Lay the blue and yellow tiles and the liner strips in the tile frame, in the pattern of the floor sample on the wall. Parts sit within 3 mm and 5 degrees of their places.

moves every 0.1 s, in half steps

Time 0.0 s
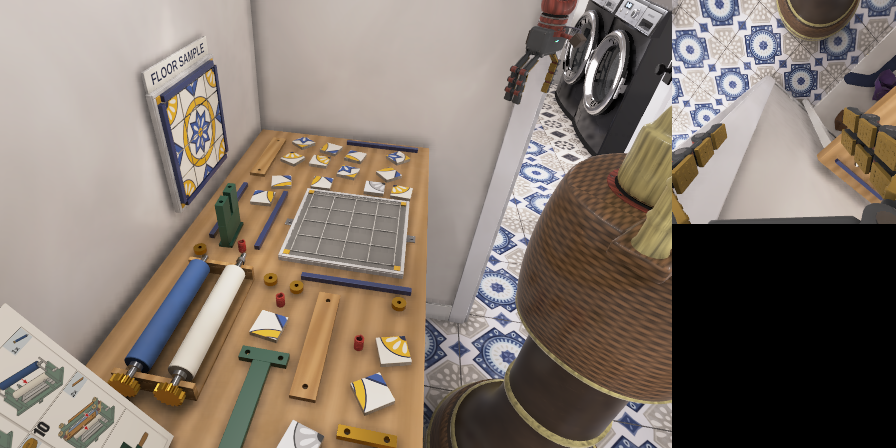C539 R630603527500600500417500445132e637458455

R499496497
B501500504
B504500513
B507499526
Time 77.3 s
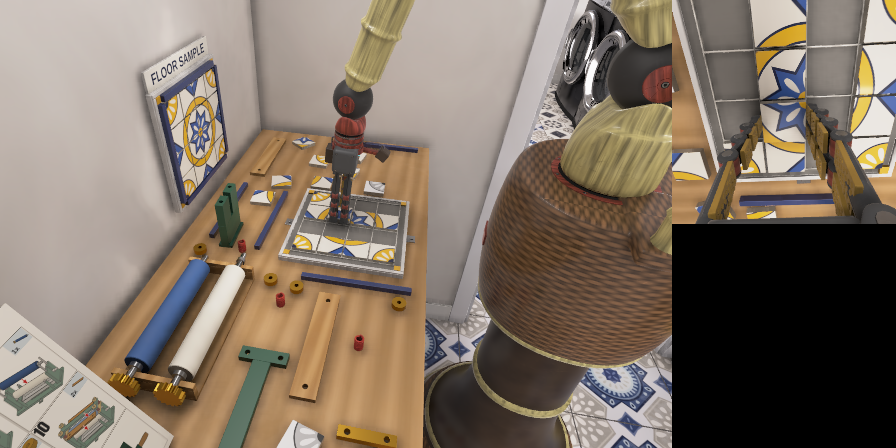C539 R503650457495600501481500402054e548487441

R504506500500500500508
R504500500
hold
hold
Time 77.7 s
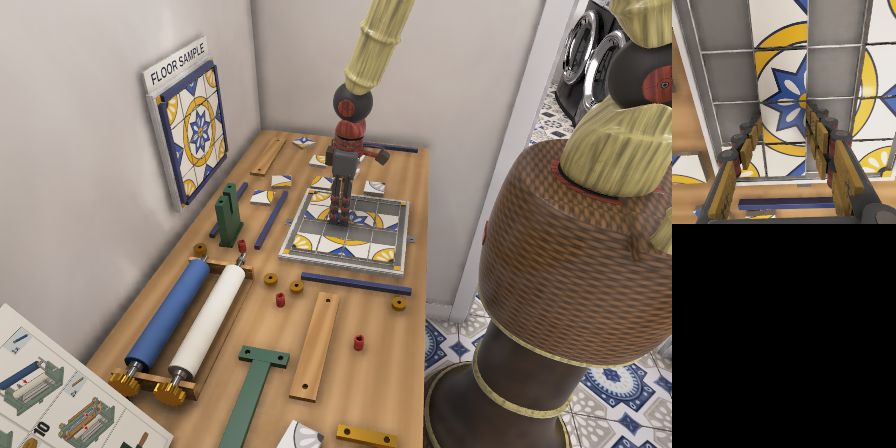C539 R503652457495600501481500402054e548487441

hold
hold
hold
hold
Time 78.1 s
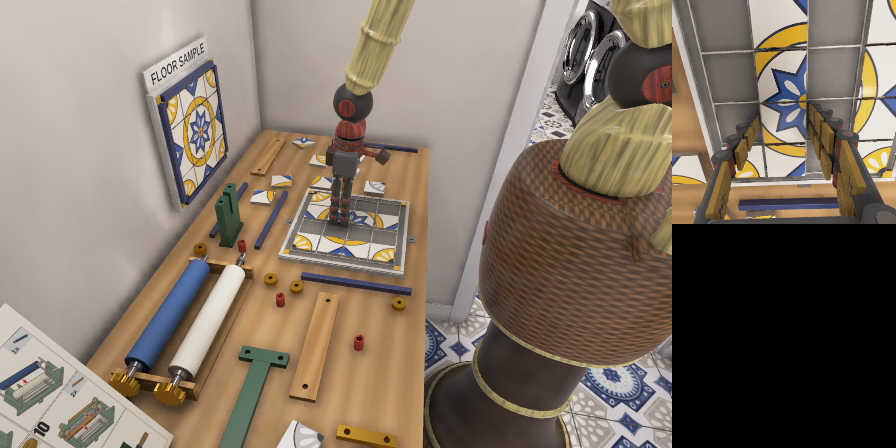C539 R503652457495600501481500402062e548487441

hold
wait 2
R502488501
R500478504499500502504
R495470524500504500500
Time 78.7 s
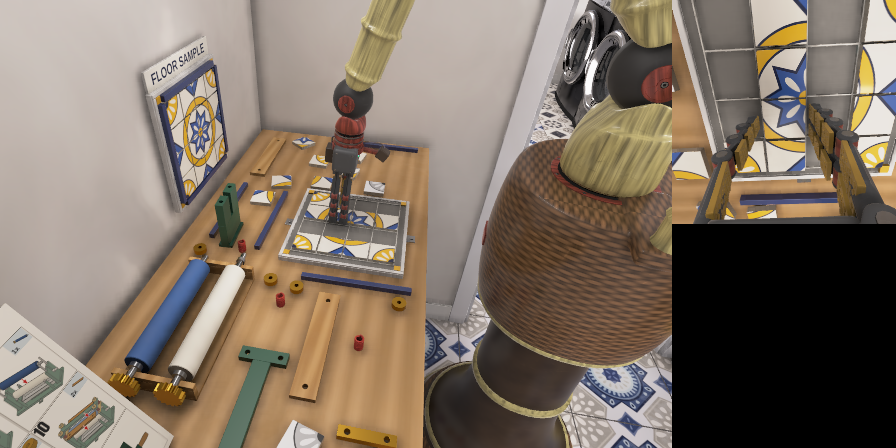C539 R502649458495600501481500402062e549486441

R491470547500508500500
R480474577500514500500
R473480600499518497500
R471486614499520497500
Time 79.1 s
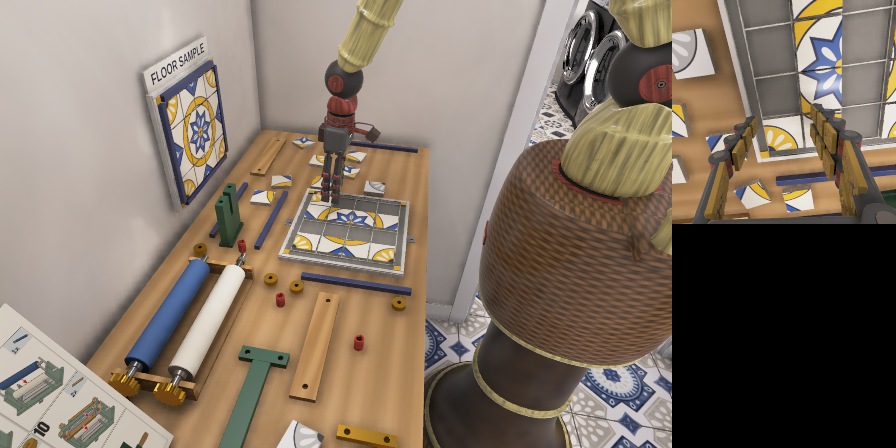C539 R498645475496600501471500404066e550486448

R470488616501522498500
R471490614501522498500
R470492616500522500500
R470494616502522501500
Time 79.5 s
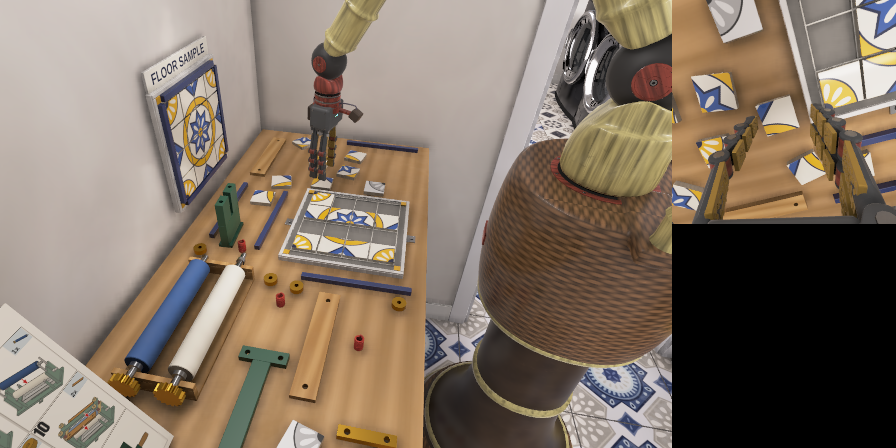C539 R492643497497600500457499410066e549492461

R468496615503522499500
R469498614501522498500
R468500615501520498500
R469502614500520500500
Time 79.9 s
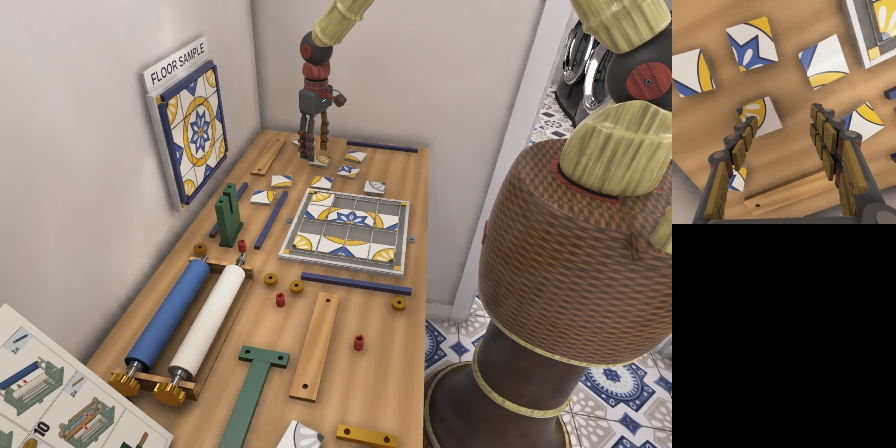C539 R485644521499600500444499417066e547503473

R469504614502522501500
R469506614502522501500
R470508612502520501500
R473512600502518501500e485618551
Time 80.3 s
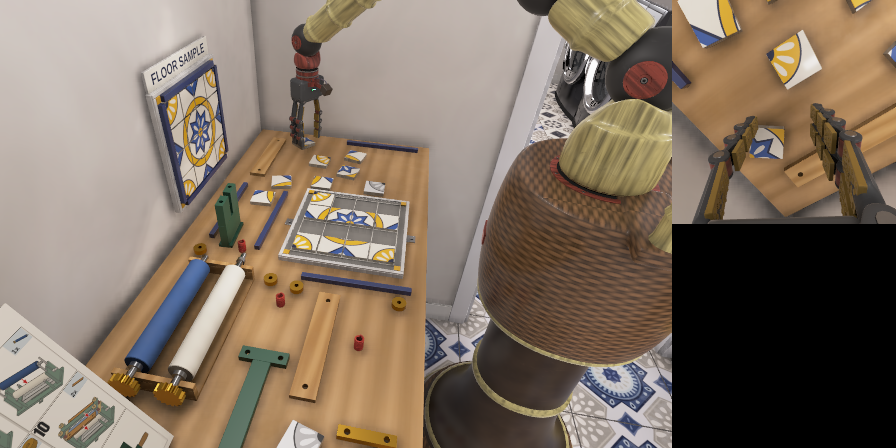C539 R478645546499600499432499427066e545522485

R475516586503518499500e485626542
R483518560503512499500
R491518533502506501500
R498508510
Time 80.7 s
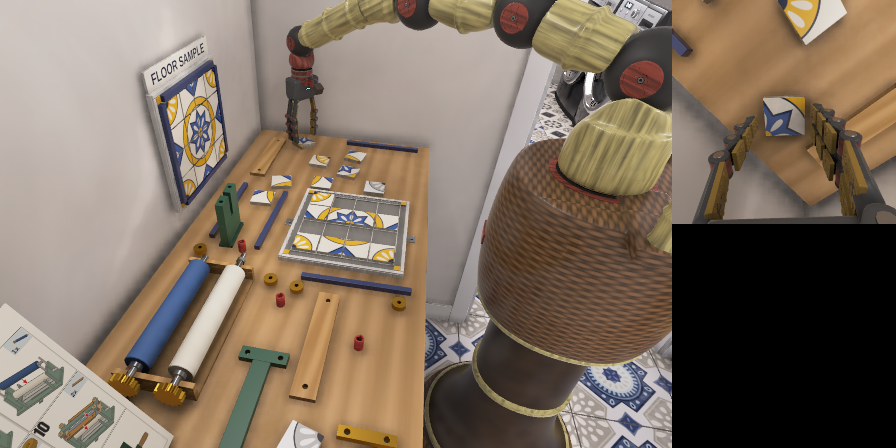C539 R473650561500600499425500434066e544541491

R500498500
hold
hold
hold
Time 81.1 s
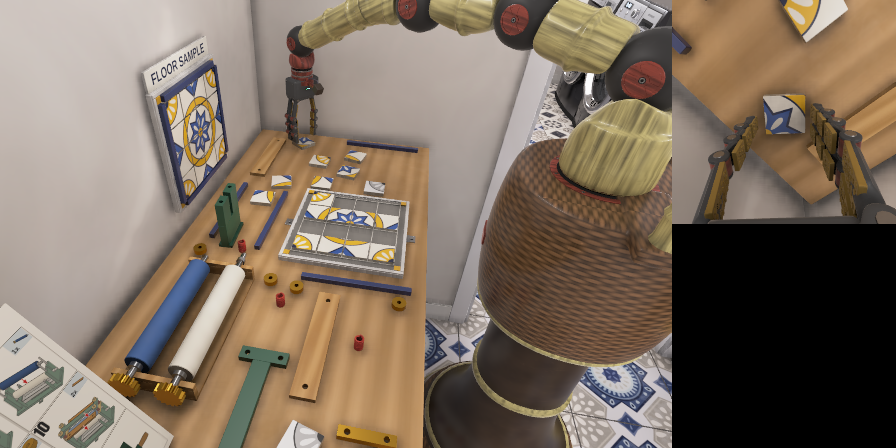C539 R473650561500600500425500434066e544542492

hold
R503496493
R504494491
R504494491
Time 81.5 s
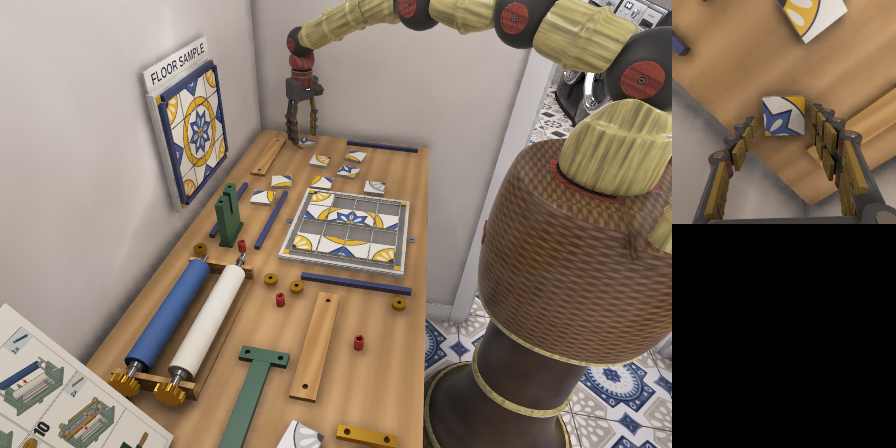C539 R473650560500600500425500434066e544542491

hold
hold
hold
R503502495500502500500
R503510493
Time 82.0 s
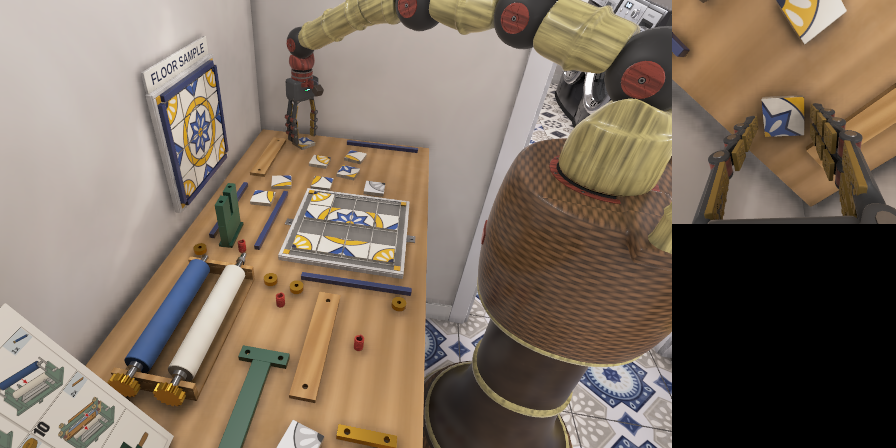C539 R473651560500600500424500434066e543542491

R503514493
R504512495
hold
R504498497
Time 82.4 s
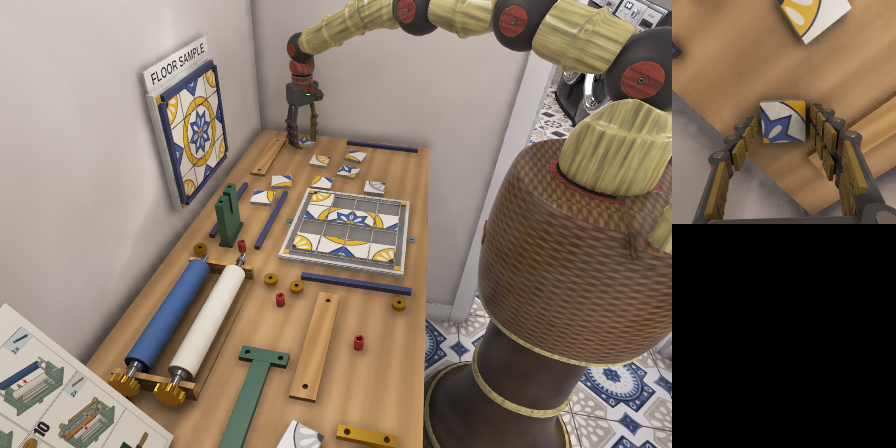C539 R473654560500600500424500434066e543544491

R502494496
R503496495500500500479
hold
hold
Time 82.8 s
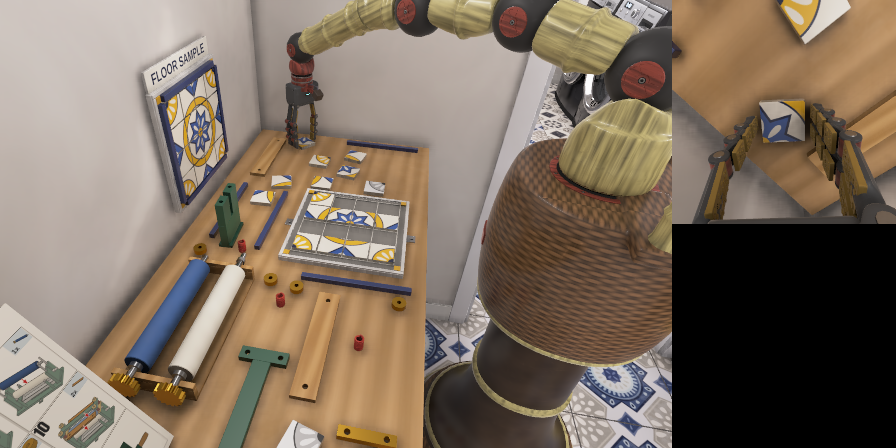C539 R473654560500600500424500434066e543544491

hold
hold
hold
hold
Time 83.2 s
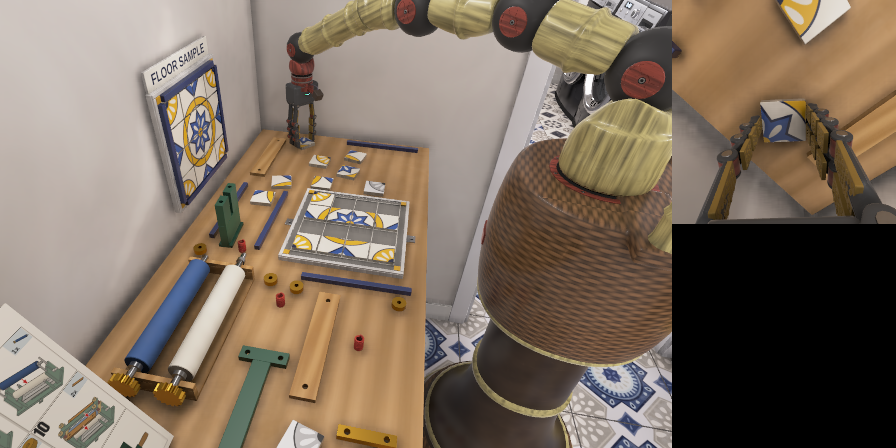C539 R473654560500600500424500434055e543544491

hold
hold
hold
R504494495
R504484495
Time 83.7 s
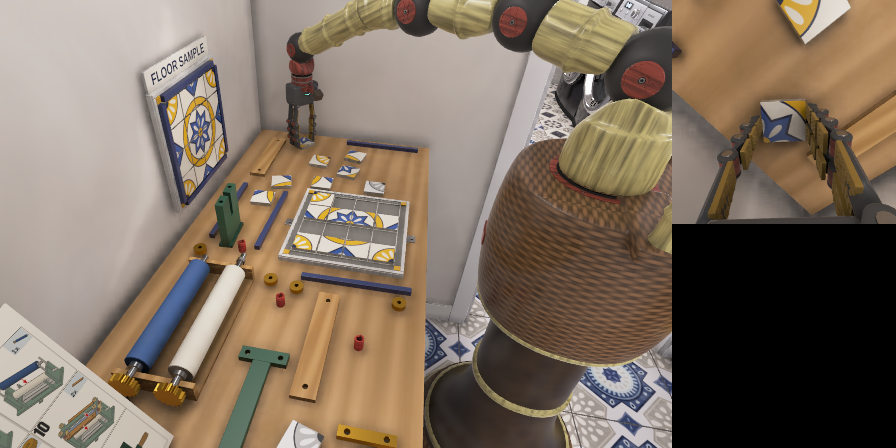C539 R473654560500600500424500434054e543544491

R503474493
R507464477502504501500
R512466455500510500500
R519466427500516500500
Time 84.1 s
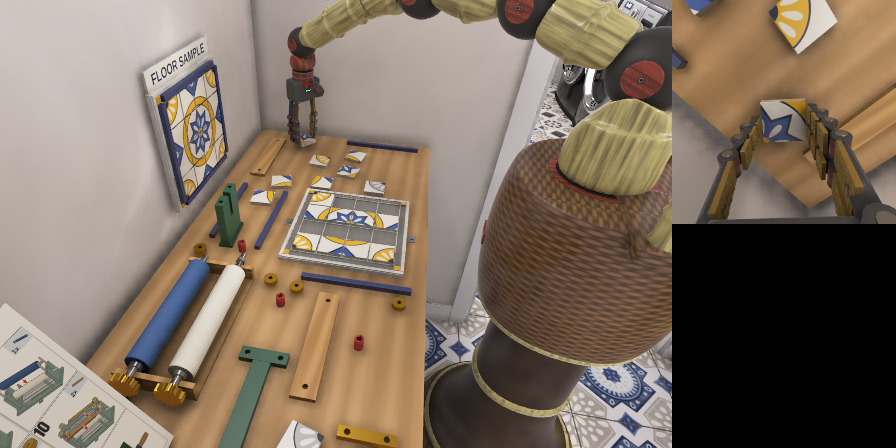C539 R474649556500600500422500437054e544533489

R522472405500520500500
R523476394500522500500
R524480392498522499500
R526484393498522499500
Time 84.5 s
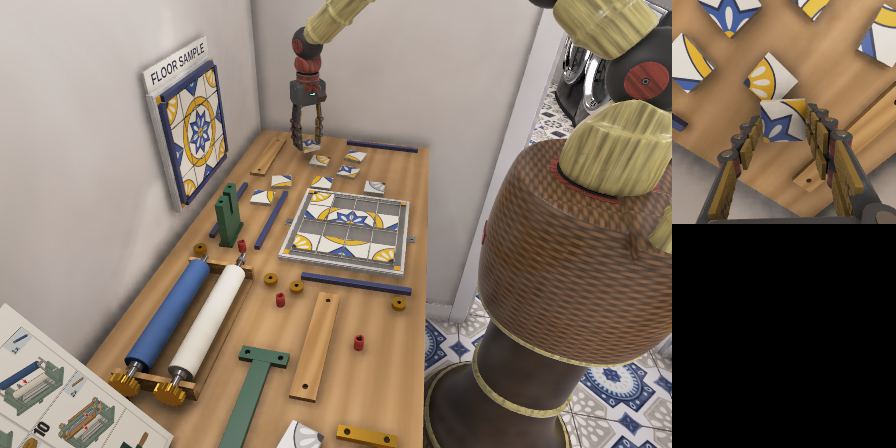C539 R478645538499600501415500448054e545513480

R526488393498524499500
R526488393498524499500
R525488390498524499500
R525488390498524499500
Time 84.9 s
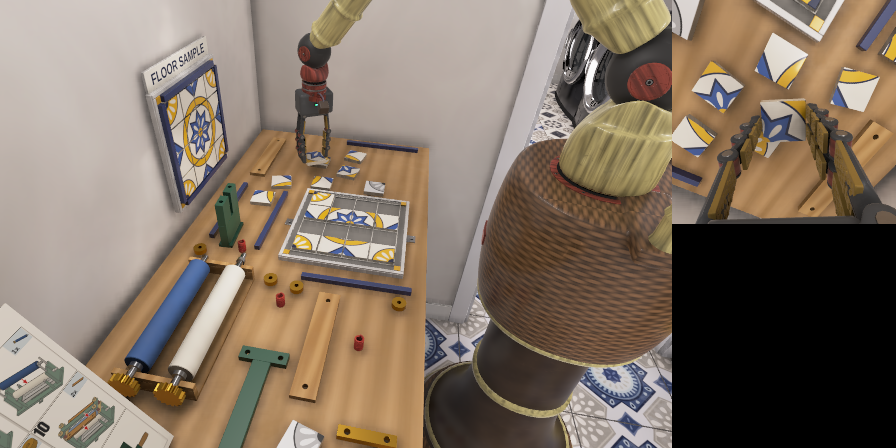C539 R484643513499600501406499466054e546499469

R525490390499524497500
R524492392498522499500
R524494392498522499500
R525494395498524499500
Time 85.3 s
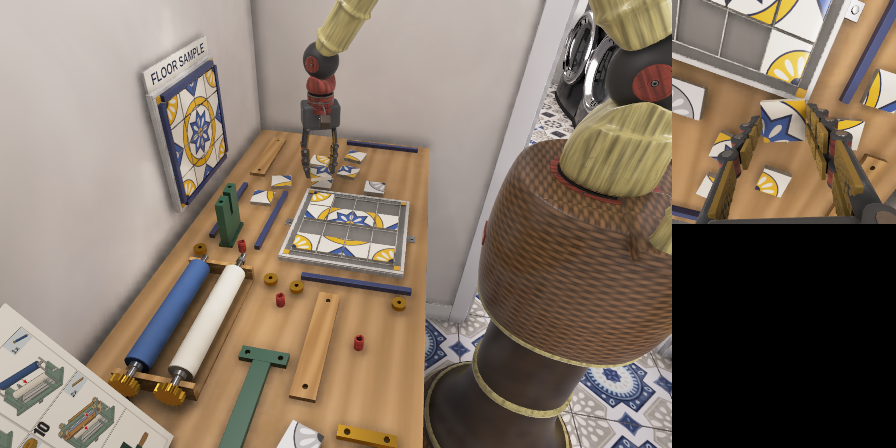C539 R489642490499600501402500482054e547491457

R525496395498524499500
R526498393498524499500
R526498393498522499500
R525500395498522499500
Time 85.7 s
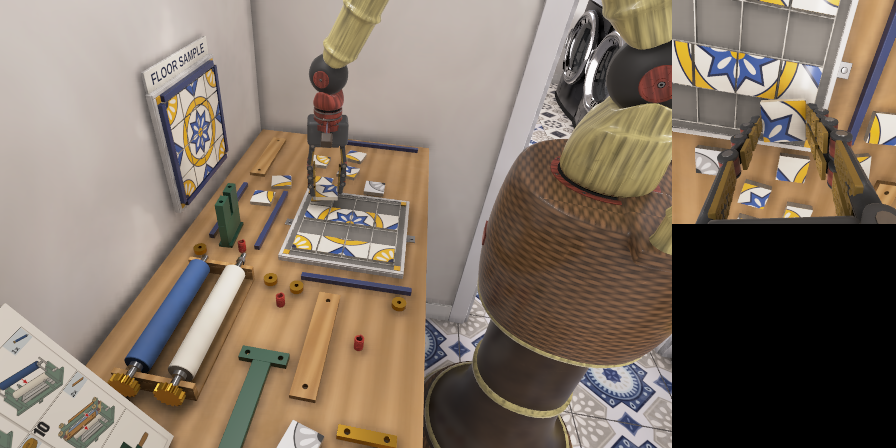C539 R494642467500600501400500499054e547485445

R526504397498524499500
R524508405498522499500
R521510417499518502500
R515514443497512501500
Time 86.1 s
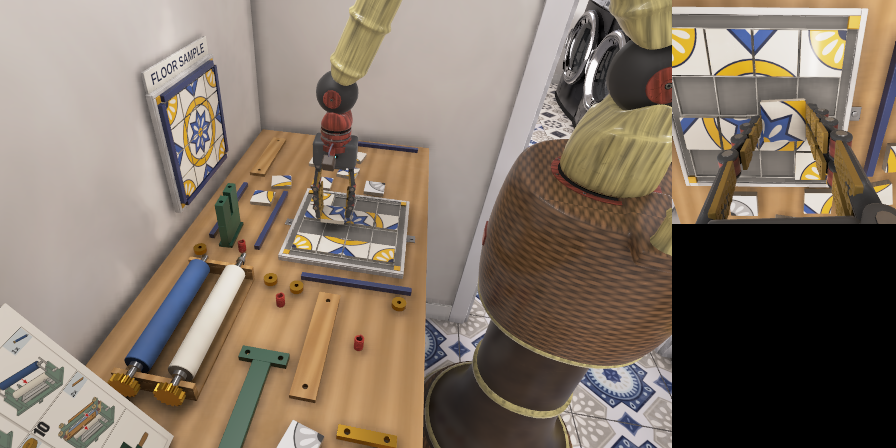C539 R498644449500600501401500514054e547483434

R511514467497508501500
R505508489
hold
R502496501500500500500
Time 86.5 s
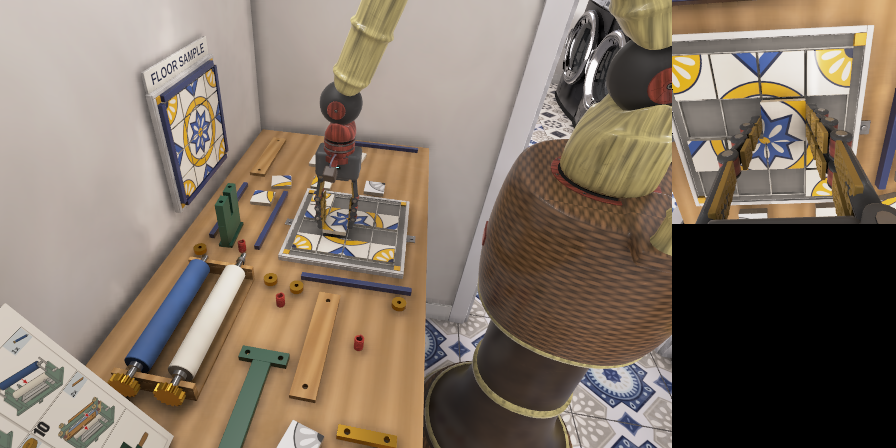C539 R499647443500600500402500519054e546484432

hold
R503496499
hold
hold
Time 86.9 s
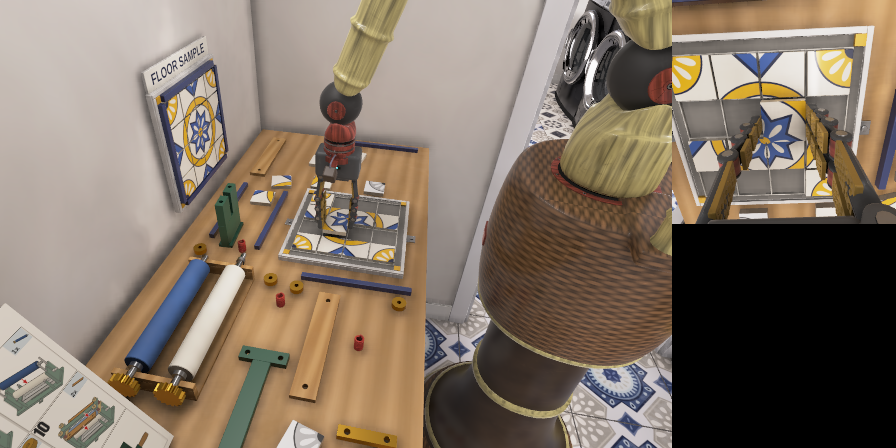C539 R499647442500600500402500519054e546484431

R503496504
R504496506
hold
hold
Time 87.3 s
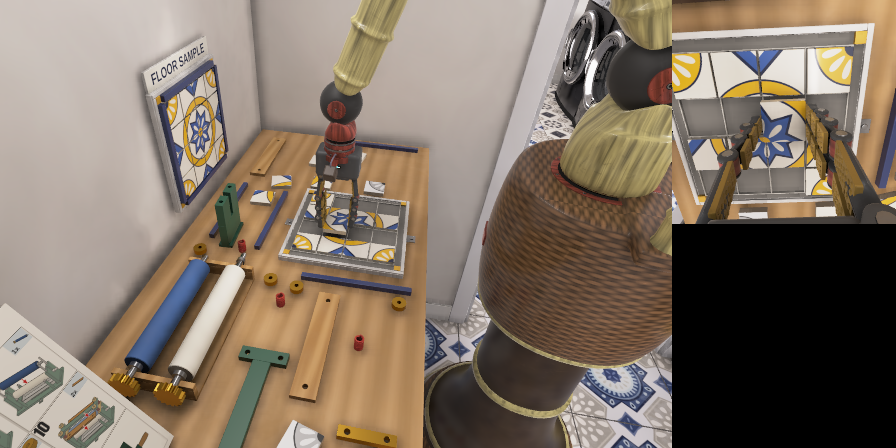C539 R500647443500600500402500519054e546484432

hold
R502510501
R499520502
R500522500
R502514501500500500510
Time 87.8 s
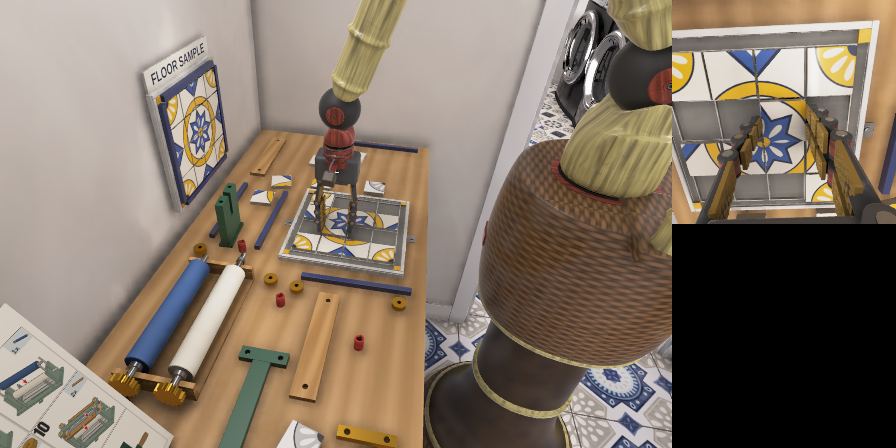C539 R499650443500600500402500519054e544487432

R504506500500500500508
hold
hold
hold
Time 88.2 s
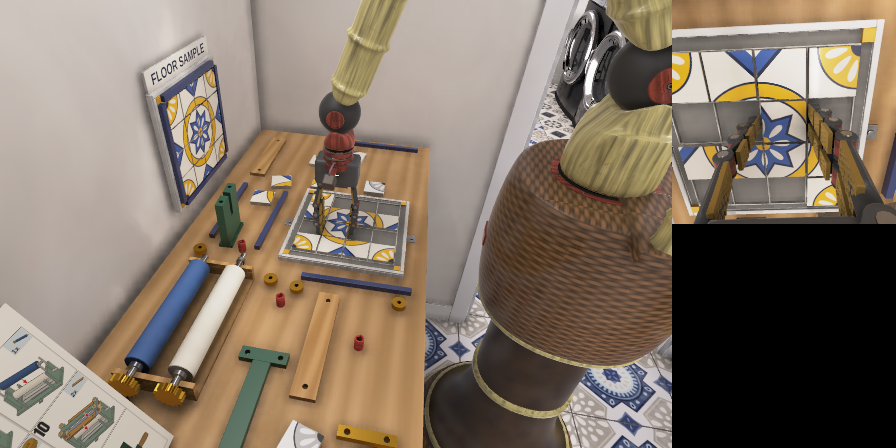C539 R499652443500600500402500519063e543488432

hold
hold
hold
R504488502
R500480504500500500504
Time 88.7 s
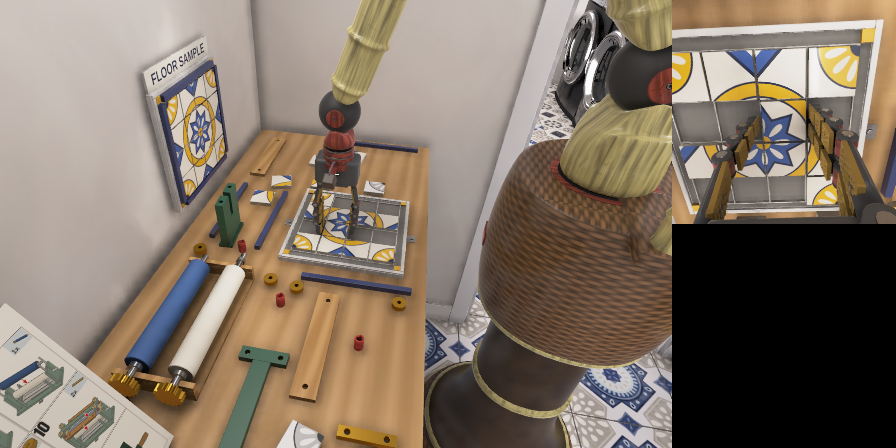C539 R499650443500600500402500519062e543487432

R492472518500498500500
R482472534500496500500
R467478557500492500500
R455484574500490500500
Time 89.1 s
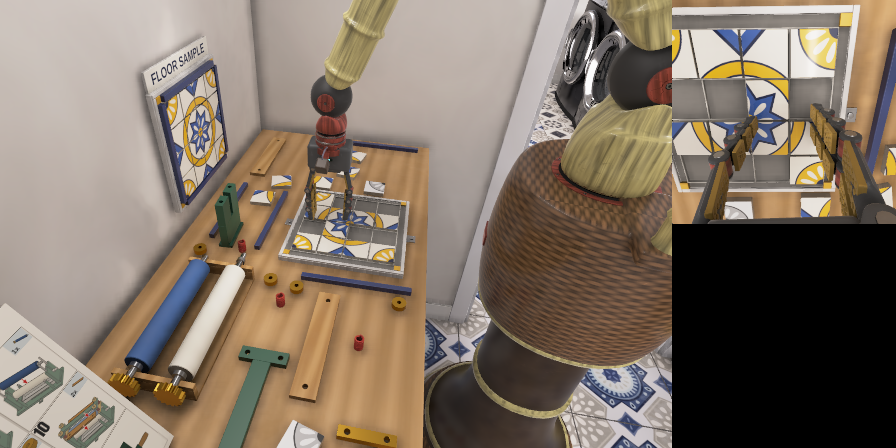C539 R494646452500600500401500514066e544486436

R448488584500490500500
R447490586500490500500
R448494584499488502500
R448496584501488503500
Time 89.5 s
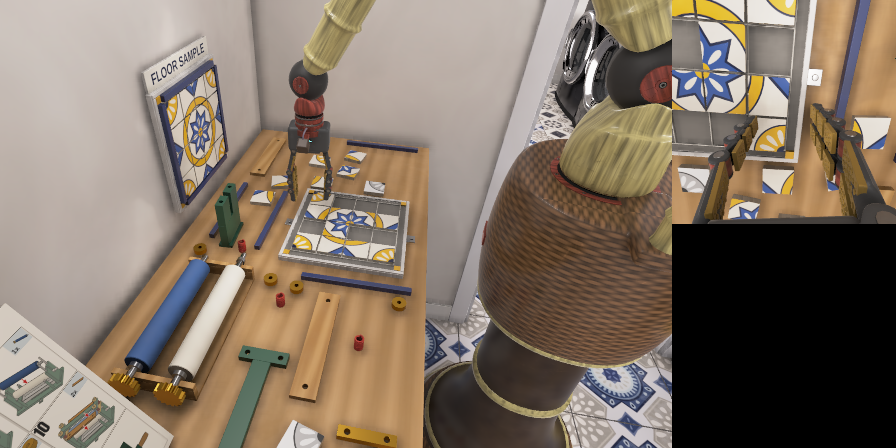C539 R483645467500600499400500508066e541491445

R448498584502488501500
R447500586502488501500
R447504586502490501500
R448508584501490503500
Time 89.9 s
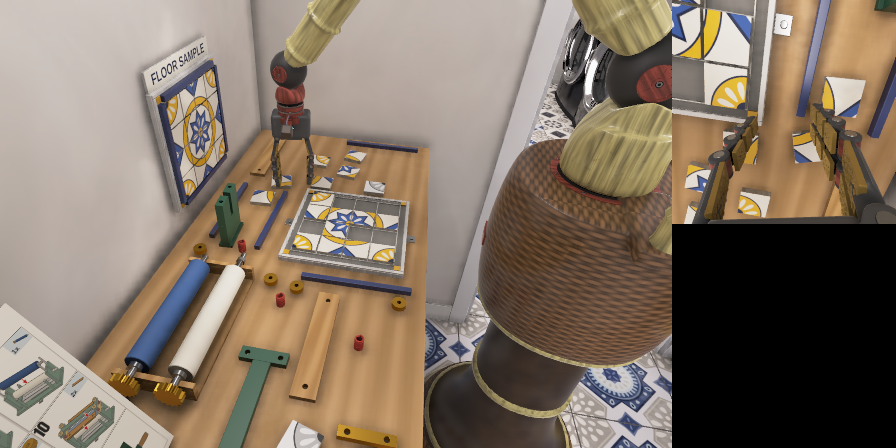C539 R472646485501600500400501499066e537500454

R453510577501490503500
R460514567502492501500
R472514546502494501500
R485514524
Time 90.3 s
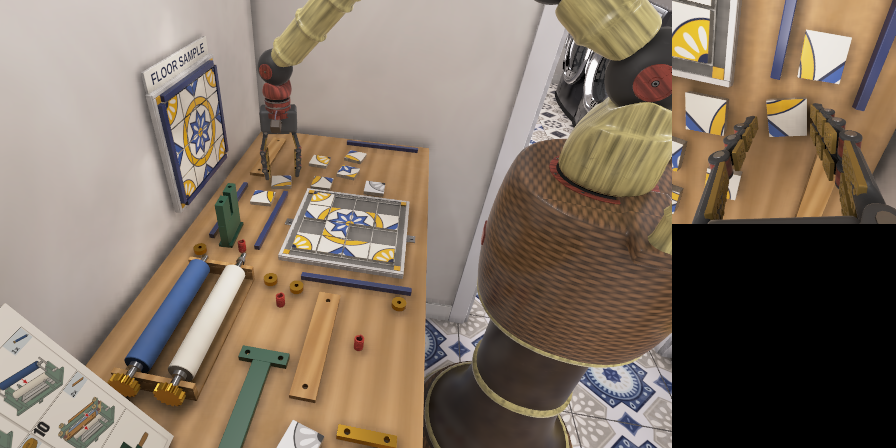C539 R462649499501600499400501493066e533512461

R496506509501498503500
hold
R503496499
hold
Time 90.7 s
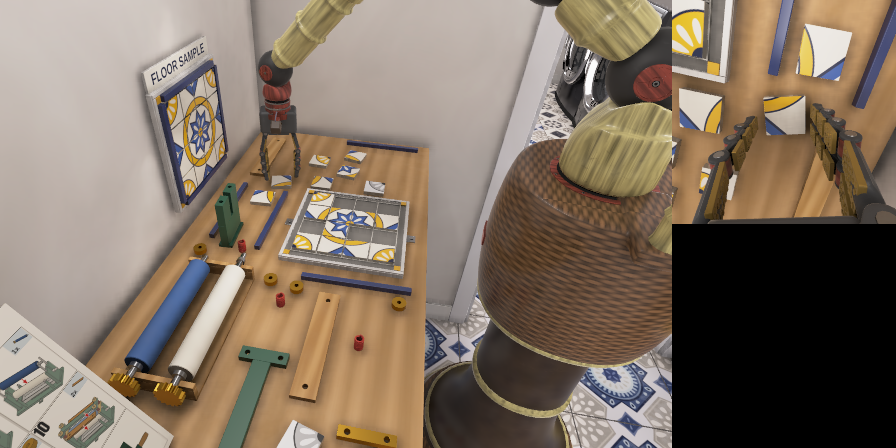C539 R462650500500600500400500492066e533513462

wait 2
R501496498
hold
R501496498
R501496498
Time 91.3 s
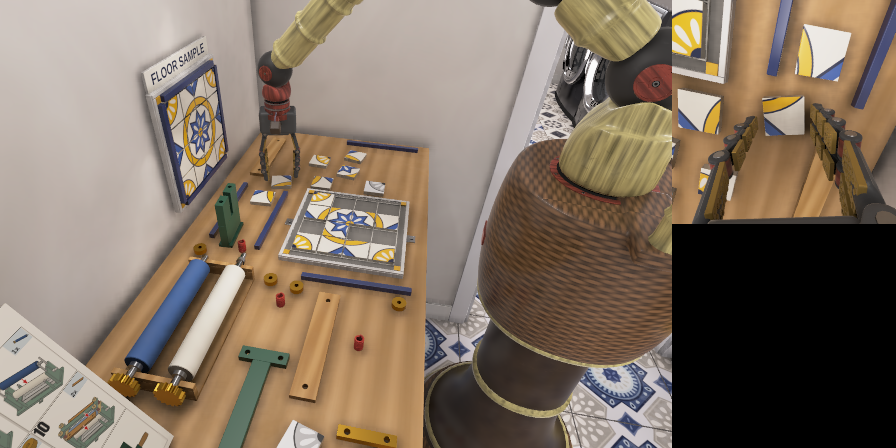C539 R461650500500600500400500492066e533513462

hold
hold
R501504498
R499512497
R502516496
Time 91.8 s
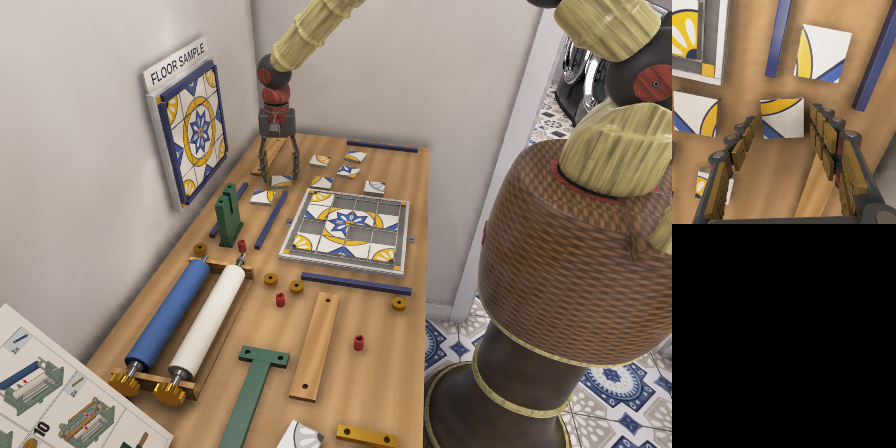C539 R461652500500600500400500492066e532515462

R501512498
R503504499
R503498499
R503496499500500500479
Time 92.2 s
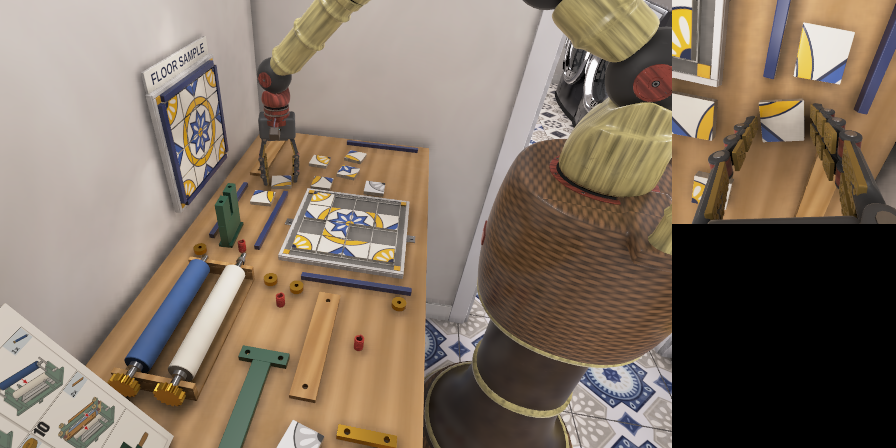C539 R461654500500600500400500492066e532516462

hold
hold
hold
hold
hold
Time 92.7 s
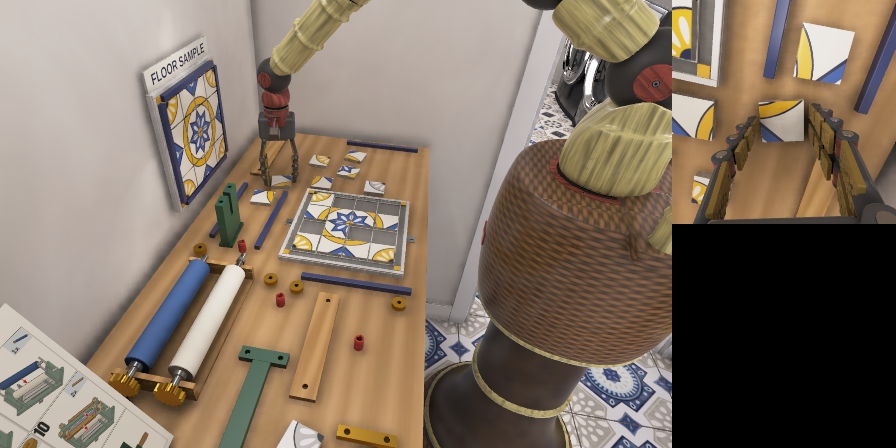C539 R461654500500600500400500492059e532516462

hold
hold
hold
hold
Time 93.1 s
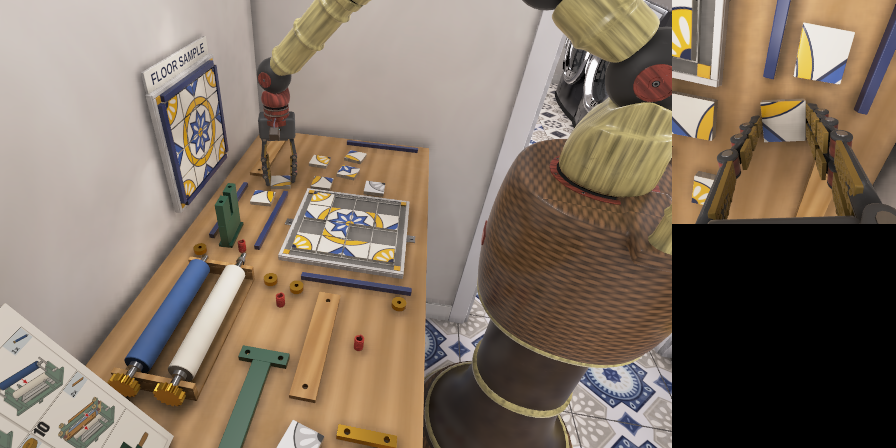C539 R461654500500600500400500492054e532516462

R503494499
R503486499
R505474498
R518464489500502500500
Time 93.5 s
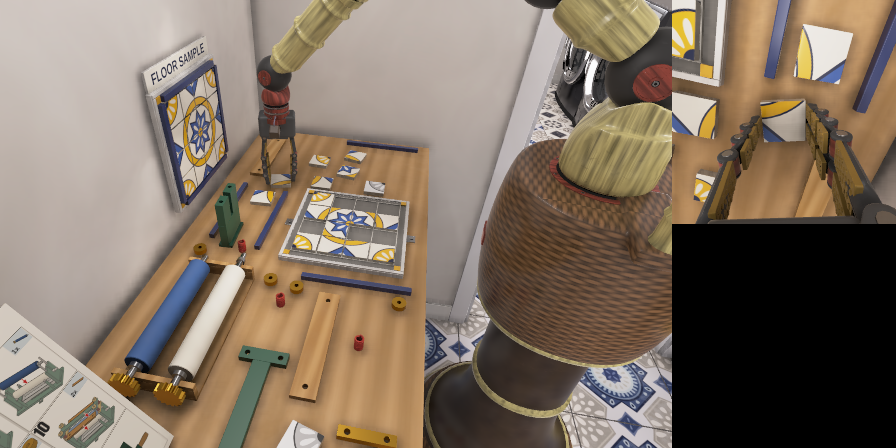C539 R461652500500600500400500492054e533514462

R535460477500506500500
R561464460500510500500
R579470449500514500500
R591478441500516500500
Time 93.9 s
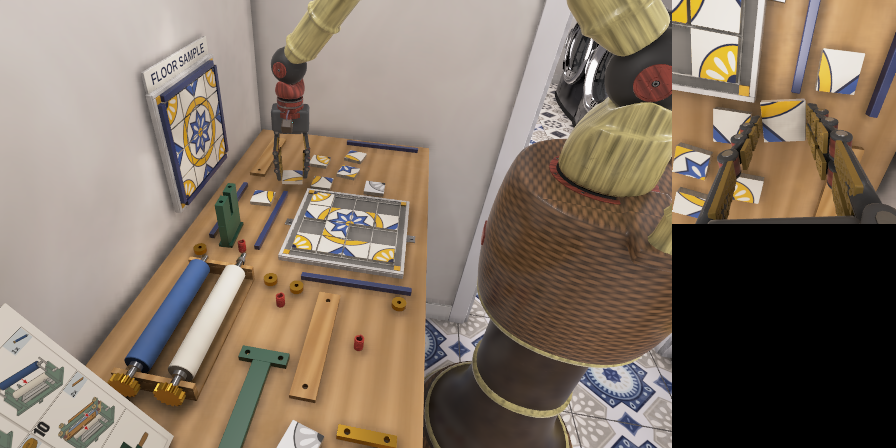C539 R472645492499600500400499499054e539501458

R593484438499516497500
R596492437499516497500
R593496438499516497500
R588500444498516499500
